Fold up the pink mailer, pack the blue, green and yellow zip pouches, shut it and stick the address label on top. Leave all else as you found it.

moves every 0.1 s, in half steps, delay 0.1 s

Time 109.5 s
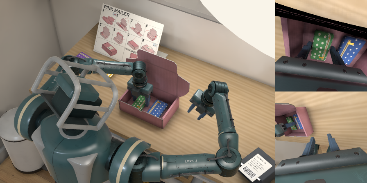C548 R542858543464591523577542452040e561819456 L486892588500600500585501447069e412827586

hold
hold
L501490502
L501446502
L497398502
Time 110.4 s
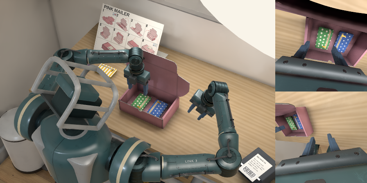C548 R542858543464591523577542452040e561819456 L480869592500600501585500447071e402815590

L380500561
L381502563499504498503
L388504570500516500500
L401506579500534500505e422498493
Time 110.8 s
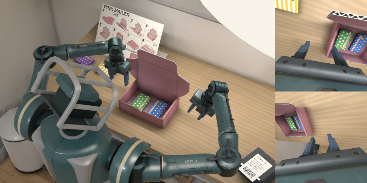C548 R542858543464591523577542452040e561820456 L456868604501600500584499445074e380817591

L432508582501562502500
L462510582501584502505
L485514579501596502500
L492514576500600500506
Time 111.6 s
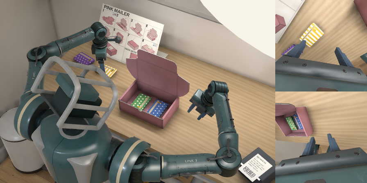C548 R542858543464591523577542452040e561819456 L442873637500600499481499402096e384818591

L498508544502562499500
L502504518
hold
hold
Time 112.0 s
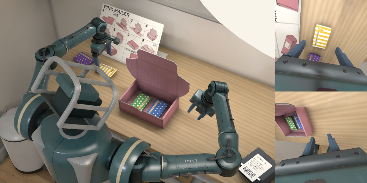C548 R542858543464591523577542452040e561819456 L441875645500600500448500415096e389819591

L500500500
hold
L502516499500500500492
L505544497
L506568494500502500491
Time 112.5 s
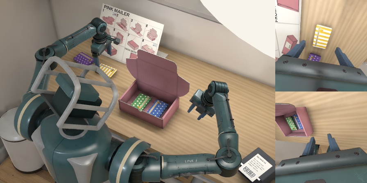C548 R542858543464591523577542452040e561819456 L442877645500600500448500415090e389821591

L505576497
L503566498500502500496
L500550500
L500530500500500500462
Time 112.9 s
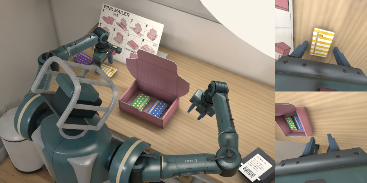C548 R542858543464591523577542452040e561819456 L443891644500600500447500415082e390827591

hold
hold
L500500500
hold
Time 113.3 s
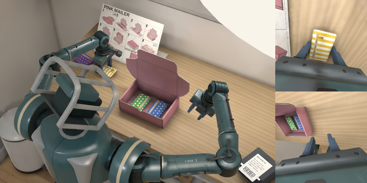C548 R542858543464591523577542452040e561819456 L443894644500600500447500415058e390828591

hold
hold
hold
L500450496500496500500e489468505
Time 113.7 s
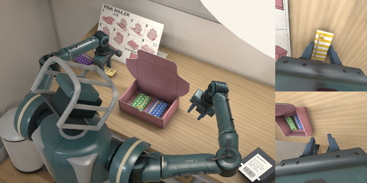C548 R542858543464591523577542452040e561819456 L443894644500600500447500415047e390828591

L500402488500486500500
L503392467500456500500
L505426445500426500500
L504456433500410500500
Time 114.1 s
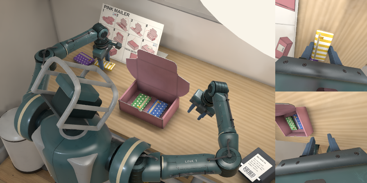C548 R542858543464591523577542452040e561820456 L443877639500600500466500406047e383819591

L505474430500406500500
L506482429497404499500e468492499
L506486429497404499500e473488496
L510486424498404501500
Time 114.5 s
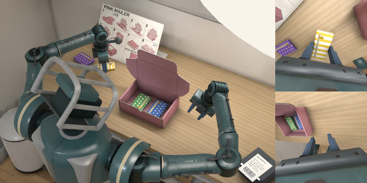C548 R542858543464591523577542452040e561819456 L444871625500600500532500405047e376817591

L522488419498406501500
L551488417499422498500
L579492416499444498500
L599496421498470501500e581494504
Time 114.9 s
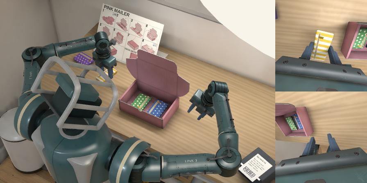C548 R542858543464591522577542452040e561819456 L451869608500600501579500439047e380817591

L610500431498488501500e603492500
L613502436e610496493
L613502436e607502485
L613504436e611502476
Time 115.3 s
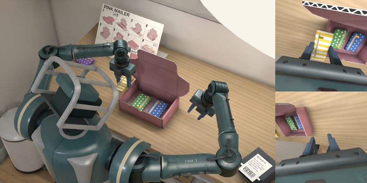C548 R542858543464591523577542452040e561819456 L473869594499600500585501447047e401816590

L609514441e604504469
L586548456
L557578477
L526586493
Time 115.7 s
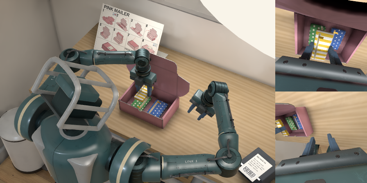C548 R542858543464591522577542452040e561820456 L494878583499600500585500447047e420820584

L509568499
L501536502
hold
L498502501
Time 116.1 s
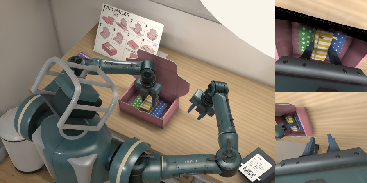C548 R542858543464591523577542452040e561820456 L496887583500600500585500447047e421825583

hold
hold
hold
R491482523523472502500 L500498500500500500524
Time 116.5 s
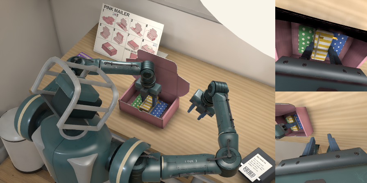C548 R542858543464591523577542452040e561820456 L495887583500600500585500447047e421825583

R481462544545444504497 L500492500
R473448558554434510500 L500452500
R473444561545442521500 L496412500e490450507
R474446560516470542500 L475404509498504494500
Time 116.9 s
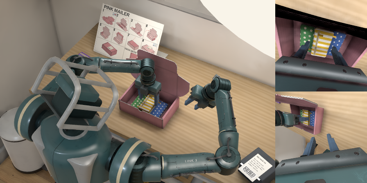C548 R537848553447578533583556501037e560822462 L495878583500600500584500446071e420821584

R477450556483500561500e482504590 L446426520494508487500
R484458549457520566500e477500586 L417460530491514482500
R490466540446530564500e477502572 L401482535489516479500
R495474532440534558500e478510555 L394496535488518477500
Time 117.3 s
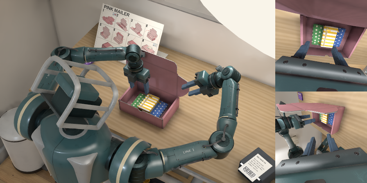C548 R534839564417551523545586473037e556823480 L477867589514599493578485439071e399817590

R496476531439536556500e482512542 L397496536485514477504
R496478531438536555500 L410498530468496480500
R499480532437536553500e485530524 L431500526448476486504
R501480531437536553500e486546516 L460502519431460492500
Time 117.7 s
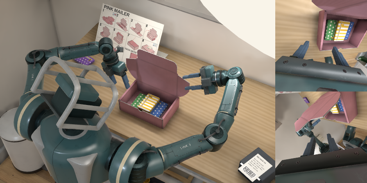C548 R533834570408529526506576435037e553827487 L462867594527593474576463447079e375823590

R502480532437536553500e489548505 L480502513422450498504
R503482534437536553500e491550497 L494500509420446502500
R501482535437536553500e493552490 L499498510421446503504
R503482534437536553500e494554483 L502498511421446503500
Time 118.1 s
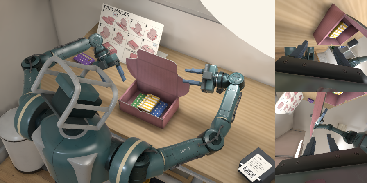C548 R534830576409508541464534413037e551837487 L459867597543568441586449504087e372831589

R506482532439534549500e498540478 L503498512421444503505
R504490521461522532500e502518482 L507498515423444502500
Re502506489 L511498517423444502504e473558477
R500500500 L519504514421446503500e474578467
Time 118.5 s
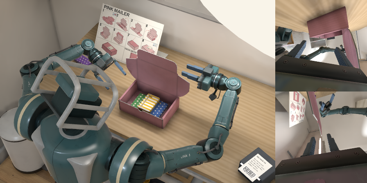C548 R535828581415500553447498415037e550842484 L461866600568533435573470561096e367840586

R500500500500500500500 L528510506426448503500e476588459
L555520481449464502500e498582461
L573526462476482499500e527572468
L558520467493494500500e530546483
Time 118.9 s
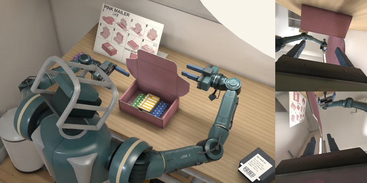C548 R535828581415500553447498415037e550842484 L471870597584511446554499584096e367857578

L523508488
L502500499
hold
hold
hold
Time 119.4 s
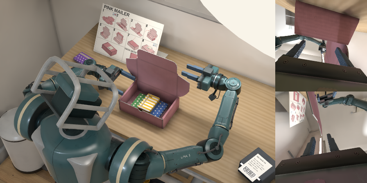C548 R535828581415500553447498415037e550842484 L473871595584511447553500585096e369859578

hold
R499498498
hold
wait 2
R478500514500500500497 L500514500
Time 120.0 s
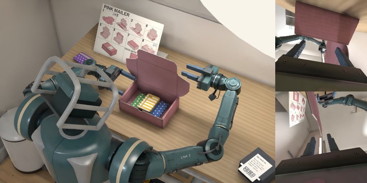C548 R535828580415500553447498415037e551842484 L473871595584511447553500585096e369859578

R454500528500500500495 L501526497
R439502538 L500536496
R444502534500500500489 L500532496
R464500521 L499526498
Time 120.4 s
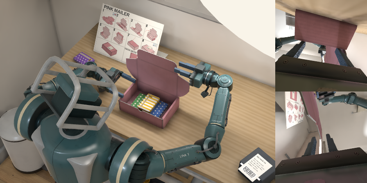C548 R524828586415500553447498415023e548844487 L474875595584509447553500585096e370861576

L499526498
hold
R501502502500500500490
hold
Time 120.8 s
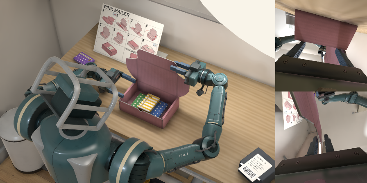C548 R523828587415500553447498415012e548844488 L474875595584508447553500585096e370861576

hold
hold
R501500502500500500489
hold
L499526498503498505500
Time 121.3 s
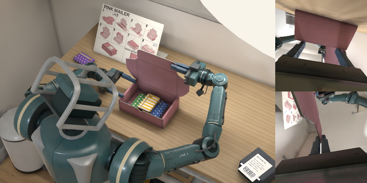C548 R523828587415500553447499415002e548845488 L474875595584508447553500585096e370862576

hold
R500502500503498498500
R493506490529498481500
R487512480558496465500
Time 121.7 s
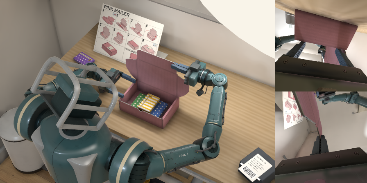C548 R522828587416500554446502416001e548846487 L474875595585508447553500585096e370862576

R481518471578496452500
R481526471587496446500e496536472
R483534473592494443500e491536475
R486540478592494443500
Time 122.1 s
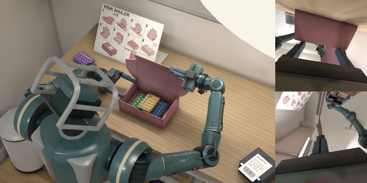C548 R518831580416500554461570440001e547853481 L474875595585508447553500585096e370862576

R488544482592494443500
R491548487591494441500
R497550495591492441500
R499552503590492440500
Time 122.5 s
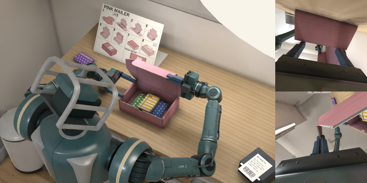C548 R517837578416499555492599490001e542862479 L474875595585508447553500585096e370861576

R504550509588494441500e479518519
R507548515588494441500e481510522
R511544521588496441500e482504531
R514538525583496444500
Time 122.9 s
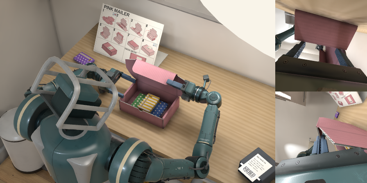C548 R518846579416498554531580552001e537865483 L474875595585508448553500585096e370862576

R510526520552498462500
R503514508515498486500
R496502493468500513500
R490490485432500535500
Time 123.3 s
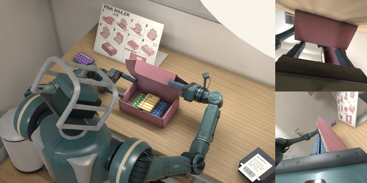C548 R519848582415498553544554572001e536866485 L474875595585508448553500585096e370862576

R488480482412500548500
R490474485407500551500e529482474
R493470490408500553500e531474482
R497470495415500548511e528472489
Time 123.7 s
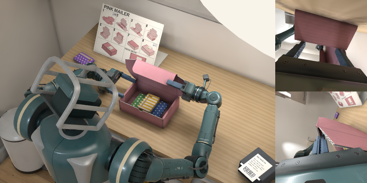C548 R517843578416499554516595527001e541863480 L474875595585508448553500585096e370862576

R500480500440500532500
R501490502466500517522
R502492503482500509500
R507492500484500508509
